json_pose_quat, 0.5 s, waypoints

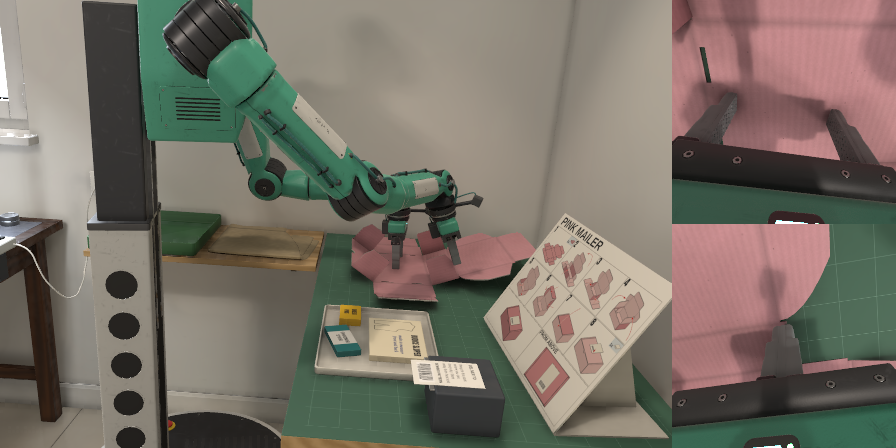R 681 66 77, 35 -7 -94, -18 -98 0, 0. L 574 242 15, 6 -2 -100, -34 -94 0, 96. Base. Camera 134 -1263 577, 16 94 -29, 99 -15 5
{"right": {"position": [0.681, 0.066, 0.077], "rotation": [0.017, 0.980, -0.089, 0.178], "gripper": 0.000}, "left": {"position": [0.574, 0.242, 0.015], "rotation": [0.006, 0.984, -0.172, 0.033], "gripper": 0.096}, "base": [0.000, 0.000, 0.000]}

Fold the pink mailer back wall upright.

{"right": {"position": [0.620, 0.079, 0.092], "rotation": [0.019, 0.981, -0.088, 0.172]}, "left": {"position": [0.571, 0.242, 0.003], "rotation": [0.004, 0.984, -0.174, 0.033]}}
